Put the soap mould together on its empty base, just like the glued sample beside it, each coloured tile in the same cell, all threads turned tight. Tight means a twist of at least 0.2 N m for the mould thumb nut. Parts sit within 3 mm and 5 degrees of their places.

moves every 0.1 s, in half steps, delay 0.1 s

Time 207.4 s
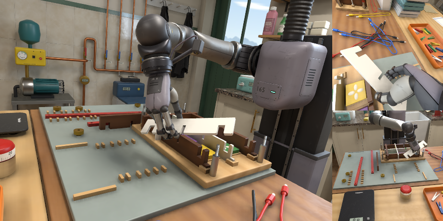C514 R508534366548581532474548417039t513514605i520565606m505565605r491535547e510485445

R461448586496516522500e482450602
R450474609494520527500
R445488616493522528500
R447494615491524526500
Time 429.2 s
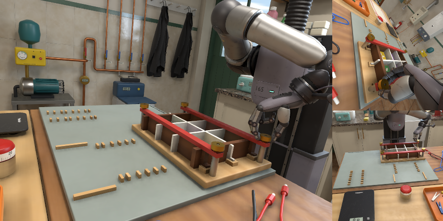C514 R562539375500600501413500549018t509524604i519555605m504553604r492535548e538470418

R496498496499624501500
R493500495501624501500
R493498495501616501500
R492498497501580501500
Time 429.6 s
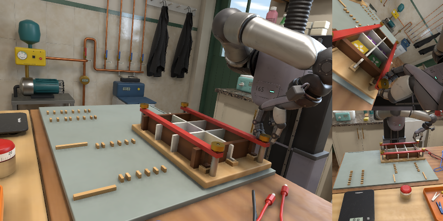C514 R563539375500600500470500595018t510524604i519556605m504554604r492536547e539476415

R493498498500542500500t508523491i499487496
hold
hold
hold
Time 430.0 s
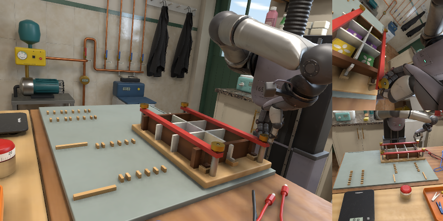C514 R563539375501600501496499600018t511525604i520556605m504554605r492536547e537478415

R492498500500544500500
R492500500500588503500
R492500500501620501500
R493498501501622501500e438508548
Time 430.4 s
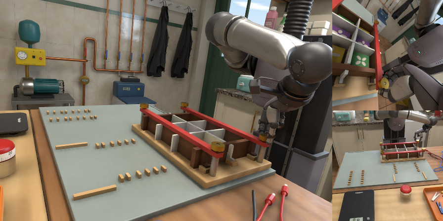C514 R563539374500600500528500596017t510525604i520556605m504554604r492536547e534478417

R493498501500588500500
R494498503t510522491i497485495m501491496
hold
hold
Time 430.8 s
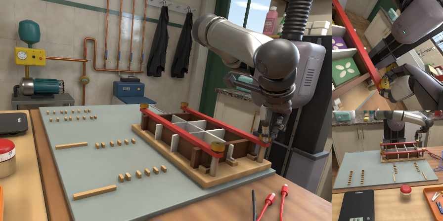C514 R562539374500600500568500573017t508526604i521556605m504554604r492536547e526479423

Rt512522491m500490496
R494498503500508500500
R494498503500536500500
R494498503500568500500t513522491e457508541
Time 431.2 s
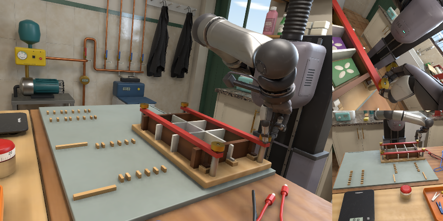C514 R562539374500600501570500571017t509526604i521556605m505554604r492536547e526479423

R496498504500590500500
R496498504500592500500
R497498503500566500500
hold
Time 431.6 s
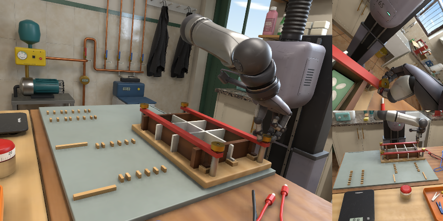C514 R562539375500600500596500529018t513525604i521556605m505555605r492536547e518479432

hold
hold
hold
R499498501500528500500e488498519
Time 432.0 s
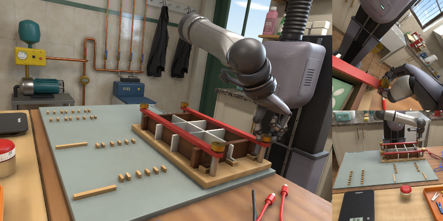C514 R562539375500600501598500521018t513525604i520556605m505555605r492536547e517478434

R499498501500550500500e475504538
R499498501500548500500
hold
hold
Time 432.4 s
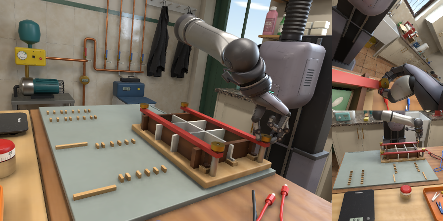C514 R562539375500600501600500499018t511525604i520556605m505555605r492536547e514479439

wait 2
Rt506512497i498493498m500494498
Rt500499500i500499500m500499500
Rt500498500i500501500m500501500
Rt501497500i500503500m500502500
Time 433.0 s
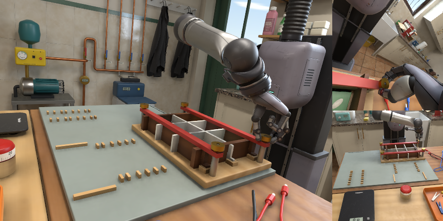C514 R562539375500600501600500497019t510525604i520556605m506556605r492536547e513478439

R500500500500498500500t501497500i500504500m500503500
R501500499500492500500m500503500
R503500500500476500500
R503498500500458500500t501497500i500499500m500500499r500499502
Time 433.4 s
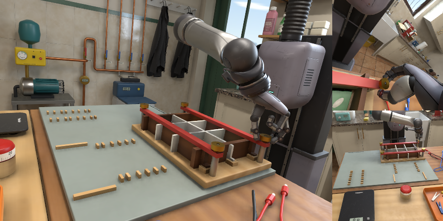C514 R561539375500600501600500498026t511521604i521560605m506560605r492536547e513479439

R503498500500424500500r500499504
R501500499500396500500i499499500r500499504
R501500499500378500500r500499505
R503500500500372500500m500500501
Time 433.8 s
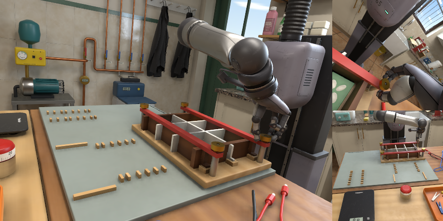C514 R561539375500600500592500539029t512519604i521560605m505560605r492535551e518482431

R503498500500372500500
R503498500500370500500
R503498500500370500500e561482457
R501498501500378500500
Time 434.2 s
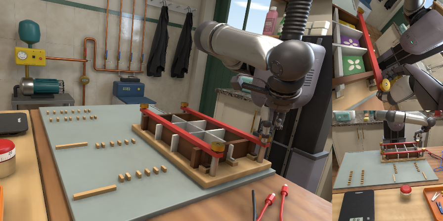C514 R561539375501600500537500593029t512519604i520560605m505560606r492534554e529484419

R501498501501416501500e533470486
Rr500500501
R500500500500488500500t501500501
hold
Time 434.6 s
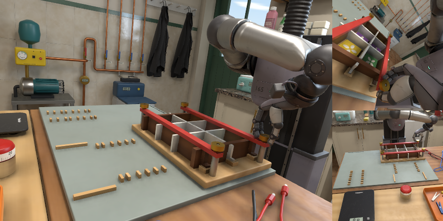C514 R562539375500600501481499598029t512519604i520560605m505560606r492534554e536480415

Rr500500501
Rt500504500i500496500m500495500
Rt500506500i500495500m500494500
Rt500506500i500495500m500494500
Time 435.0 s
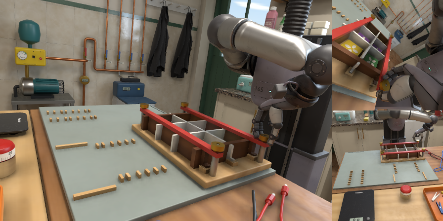C514 R561539375501600501480499598028t513519605i520559605m505559606r492534555e536480415

Rt500503500i500495500m500500499
Rt500505498i500498499m500496498
Rt501515495i499494498m499491496r500500498
Rt502523492i498490496m499486495
R501500501499502501500t502518494i499491497m499489496r500500497
R501498501499506501500
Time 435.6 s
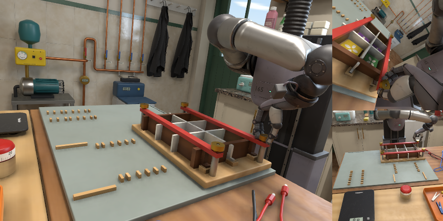C514 R561539375501600501480499598020t512524604i520555605m505557605r492534554e536480415

R501498501500508500500t503519494m500489496r500500498
R501498501500510500500t503521492i498491497m500488495r500500498
R501498501500508500500t504524491i498489497m500487495r500500498
Rm500486495r500500498
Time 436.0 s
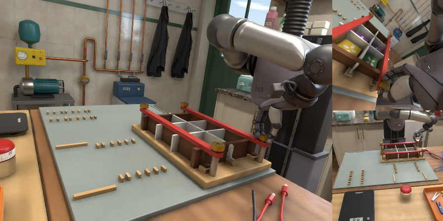C514 R561539375500600500484500599019t512524604i521554605m505557605r492534552e536480415

Rr500500498
Rr500500498
Rt502517494i498494498m500490496r500501498
R503498500500508500500
R503500500500544500500t501517495
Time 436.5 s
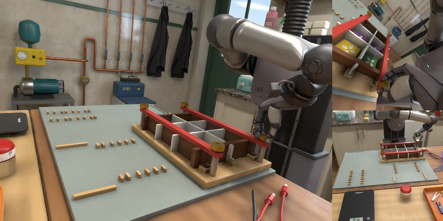C514 R561539375500600500486500599018t514524604i521553605m505556606r492534548e536480415

R503500500500580500500t500517495i498493498r500501499
R503498500500572500500t501519494i498491497m500488496
Rt503521492i498490497m499487495
Rt506523491m499485494
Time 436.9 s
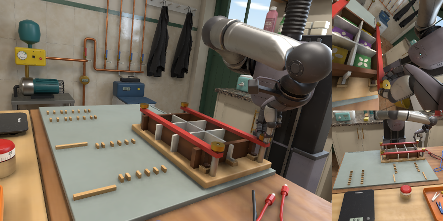C514 R561539375500600500520500598018t510525604i520553605m506557606r492536547e533481417

hold
hold
R504498499500526500500i498490496
R504498499500548500500
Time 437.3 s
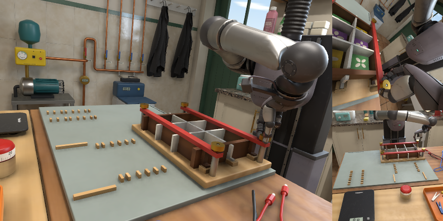C514 R561539375500600501525499597017t510525604i520553605m506557606r492536547e532481418

R506498500500546500500
Rt508522491i498491497m498484493
R509498498
Rt511522491i499493497
